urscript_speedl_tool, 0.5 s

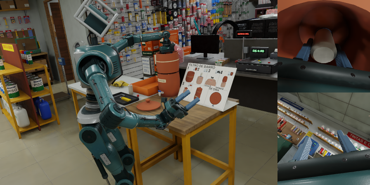R 208 363 972, 76 -62 -18, -64 -67 -38, 66. L 201 349 1830, 0 100 1, -96 0 -27, 53. Base. Camera 643, -3 31 95, 99 11 0

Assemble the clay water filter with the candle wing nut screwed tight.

speedl(in_tool([0.000, 0.000, 0.000, 0.00, 0.00, 0.00]), a=5) # right
rq_move(102) # right
speedl(in_tool([0.000, 0.000, 0.027, 0.00, 0.00, 0.00]), a=5) # left
rq_move(155) # left
set_base([0.000, 0.000, 0.000])
